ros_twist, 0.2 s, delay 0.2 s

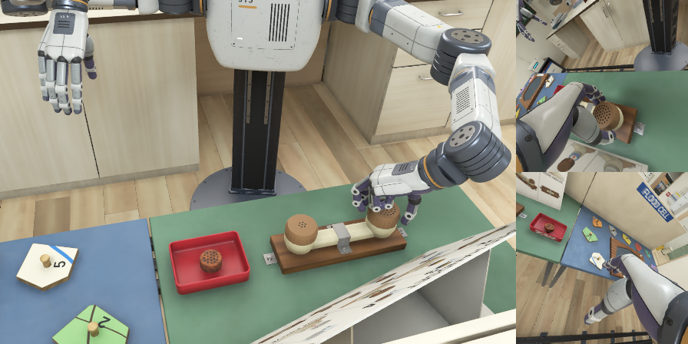R 486 -333 223, 0 0 -100, 100 0 0, 96, tips 15 -12 123, 21 106 124, 4 106 125, -13 107 122, -28 104 102. L 619 233 78, 0 1 -100, 46 89 1, 65, tips 16 -6 124, 24 -86 126, 6 -86 126, -10 -42 57, -22 -41 51. Camera 1240 -24 701, -75 2 -66, -1 100 5

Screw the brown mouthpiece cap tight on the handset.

right_twist: {linear: {x: 0.000, y: 0.000, z: 0.000}, angular: {x: 0.00, y: 0.00, z: 0.00}}
right_gripper: {position: 0.096}
right_thumb: {thumb_x: 0.000, thumb_y: 0.000, thumb_z: 0.000}
right_index: {index_x: 0.000, index_y: 0.000, index_z: 0.000}
right_middle: {middle_x: 0.000, middle_y: 0.000, middle_z: 0.000}
right_ring: {ring_x: 0.000, ring_y: 0.000, ring_z: 0.000}
right_little: {little_x: 0.000, little_y: 0.000, little_z: 0.000}
left_twist: {linear: {x: 0.003, y: 0.001, z: 0.000}, angular: {x: 0.00, y: -0.02, z: 1.99}}
left_gripper: {position: 0.065}
left_thumb: {thumb_x: 0.000, thumb_y: -0.006, thumb_z: 0.000}
left_index: {index_x: -0.005, index_y: -0.001, index_z: 0.000}
left_middle: {middle_x: 0.000, middle_y: 0.000, middle_z: 0.000}
left_ring: {ring_x: 0.000, ring_y: 0.000, ring_z: 0.000}
left_little: {little_x: 0.003, little_y: 0.000, little_z: 0.008}
